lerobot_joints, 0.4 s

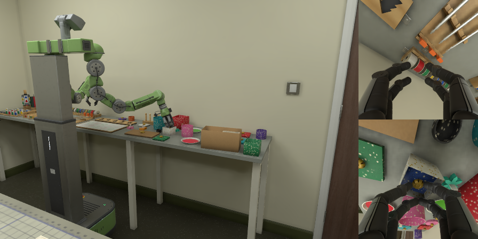R joints 41 1 41 66 136 107 84, 453 -572 68, 14 -34 -93, 94 34 2, 20, tips 18 -18 146, 18 18 146, -18 6 142, -18 -6 142. L joints 17 18 27 76 126 125 69, 605 400 148, 27 26 -93, -69 73 0, 30, tips 18 23 147, 18 -23 146, -18 -23 146, -18 23 146. Torso joints 747. Base. Camera -1168 -1456 544, 87 44 -22, 45 -89 0
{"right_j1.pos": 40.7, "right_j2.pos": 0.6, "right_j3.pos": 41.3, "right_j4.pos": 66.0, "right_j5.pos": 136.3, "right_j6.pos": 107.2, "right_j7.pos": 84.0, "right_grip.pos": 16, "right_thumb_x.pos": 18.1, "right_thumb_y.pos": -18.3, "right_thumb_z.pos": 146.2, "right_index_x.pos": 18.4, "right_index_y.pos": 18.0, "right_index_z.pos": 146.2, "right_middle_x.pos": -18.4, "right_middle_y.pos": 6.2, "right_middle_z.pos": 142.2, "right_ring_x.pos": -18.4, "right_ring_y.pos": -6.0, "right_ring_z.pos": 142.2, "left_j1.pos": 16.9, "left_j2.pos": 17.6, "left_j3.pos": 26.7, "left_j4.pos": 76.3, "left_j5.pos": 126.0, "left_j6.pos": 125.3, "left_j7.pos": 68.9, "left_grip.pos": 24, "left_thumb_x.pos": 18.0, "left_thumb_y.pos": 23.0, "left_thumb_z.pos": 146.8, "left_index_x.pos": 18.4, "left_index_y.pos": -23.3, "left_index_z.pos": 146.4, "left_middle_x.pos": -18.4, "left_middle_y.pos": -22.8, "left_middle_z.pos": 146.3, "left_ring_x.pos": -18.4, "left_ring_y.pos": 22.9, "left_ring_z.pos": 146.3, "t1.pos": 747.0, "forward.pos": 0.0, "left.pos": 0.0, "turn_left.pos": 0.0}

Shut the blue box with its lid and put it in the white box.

{"right_j1.pos": 40.8, "right_j2.pos": 0.6, "right_j3.pos": 41.4, "right_j4.pos": 66.0, "right_j5.pos": 136.3, "right_j6.pos": 107.4, "right_j7.pos": 83.8, "right_grip.pos": 18, "right_thumb_x.pos": 18.0, "right_thumb_y.pos": -19.8, "right_thumb_z.pos": 146.4, "right_index_x.pos": 18.4, "right_index_y.pos": 19.4, "right_index_z.pos": 146.4, "right_middle_x.pos": -18.4, "right_middle_y.pos": 8.0, "right_middle_z.pos": 142.5, "right_ring_x.pos": -18.4, "right_ring_y.pos": -7.8, "right_ring_z.pos": 142.4, "left_j1.pos": 16.9, "left_j2.pos": 17.6, "left_j3.pos": 26.7, "left_j4.pos": 76.3, "left_j5.pos": 126.0, "left_j6.pos": 125.3, "left_j7.pos": 68.9, "left_grip.pos": 24, "left_thumb_x.pos": 18.0, "left_thumb_y.pos": 23.0, "left_thumb_z.pos": 146.8, "left_index_x.pos": 18.4, "left_index_y.pos": -23.4, "left_index_z.pos": 146.3, "left_middle_x.pos": -18.4, "left_middle_y.pos": -23.1, "left_middle_z.pos": 146.3, "left_ring_x.pos": -18.4, "left_ring_y.pos": 23.2, "left_ring_z.pos": 146.4, "t1.pos": 747.0, "forward.pos": 0.0, "left.pos": 0.0, "turn_left.pos": 0.0}
